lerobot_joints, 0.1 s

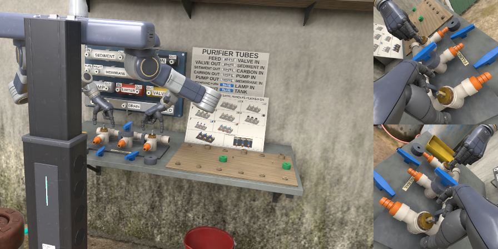R joints 45 65 -88 77 98 -69 -66, 490 -129 115, 0 0 -100, -1 100 0, 51, tips 15 0 125, 15 90 124, 6 43 74, -10 41 66, -21 39 60. L joints 43 55 -75 78 85 -77 -63, 488 121 114, 0 0 -100, -1 100 0, 54, tips 15 -1 124, 15 -97 126, 6 -43 74, -10 -40 66, -22 -39 59. Torso joints 641. Base. Camera -1054 -605 582, 95 19 -26, 21 -97 7
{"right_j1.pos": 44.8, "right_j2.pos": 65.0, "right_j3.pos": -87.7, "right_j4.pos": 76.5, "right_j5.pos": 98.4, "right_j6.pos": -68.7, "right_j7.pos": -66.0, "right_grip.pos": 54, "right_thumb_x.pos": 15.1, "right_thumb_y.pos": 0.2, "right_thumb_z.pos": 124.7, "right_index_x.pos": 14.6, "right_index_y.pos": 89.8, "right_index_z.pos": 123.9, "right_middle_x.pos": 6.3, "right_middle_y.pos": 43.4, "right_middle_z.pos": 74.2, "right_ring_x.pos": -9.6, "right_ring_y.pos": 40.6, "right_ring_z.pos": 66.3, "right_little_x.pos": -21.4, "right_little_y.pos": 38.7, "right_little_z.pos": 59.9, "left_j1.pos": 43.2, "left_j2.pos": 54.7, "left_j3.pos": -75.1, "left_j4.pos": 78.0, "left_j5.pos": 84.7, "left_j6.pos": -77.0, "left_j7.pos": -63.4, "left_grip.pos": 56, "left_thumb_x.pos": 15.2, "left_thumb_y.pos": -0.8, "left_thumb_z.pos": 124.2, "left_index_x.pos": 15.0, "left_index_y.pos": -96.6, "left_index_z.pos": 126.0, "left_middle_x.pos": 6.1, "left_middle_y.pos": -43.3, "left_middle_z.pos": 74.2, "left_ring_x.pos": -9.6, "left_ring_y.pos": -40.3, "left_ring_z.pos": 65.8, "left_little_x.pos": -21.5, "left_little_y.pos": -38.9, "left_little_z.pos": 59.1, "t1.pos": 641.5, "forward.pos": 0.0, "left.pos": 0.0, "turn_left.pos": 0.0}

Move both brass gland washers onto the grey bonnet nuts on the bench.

{"right_j1.pos": 44.6, "right_j2.pos": 63.4, "right_j3.pos": -88.2, "right_j4.pos": 75.1, "right_j5.pos": 97.4, "right_j6.pos": -67.9, "right_j7.pos": -67.5, "right_grip.pos": 41, "right_thumb_x.pos": 15.1, "right_thumb_y.pos": 9.7, "right_thumb_z.pos": 115.0, "right_index_x.pos": 15.2, "right_index_y.pos": 79.1, "right_index_z.pos": 109.8, "right_middle_x.pos": 6.3, "right_middle_y.pos": 43.5, "right_middle_z.pos": 74.2, "right_ring_x.pos": -9.7, "right_ring_y.pos": 40.7, "right_ring_z.pos": 66.3, "right_little_x.pos": -21.2, "right_little_y.pos": 38.7, "right_little_z.pos": 60.0, "left_j1.pos": 43.0, "left_j2.pos": 53.3, "left_j3.pos": -75.5, "left_j4.pos": 76.6, "left_j5.pos": 83.8, "left_j6.pos": -76.0, "left_j7.pos": -65.0, "left_grip.pos": 42, "left_thumb_x.pos": 15.6, "left_thumb_y.pos": -12.5, "left_thumb_z.pos": 111.0, "left_index_x.pos": 15.0, "left_index_y.pos": -86.7, "left_index_z.pos": 120.2, "left_middle_x.pos": 6.1, "left_middle_y.pos": -42.6, "left_middle_z.pos": 74.9, "left_ring_x.pos": -9.6, "left_ring_y.pos": -40.3, "left_ring_z.pos": 65.9, "left_little_x.pos": -21.2, "left_little_y.pos": -39.2, "left_little_z.pos": 58.4, "t1.pos": 641.5, "forward.pos": 0.0, "left.pos": 0.0, "turn_left.pos": 0.0}
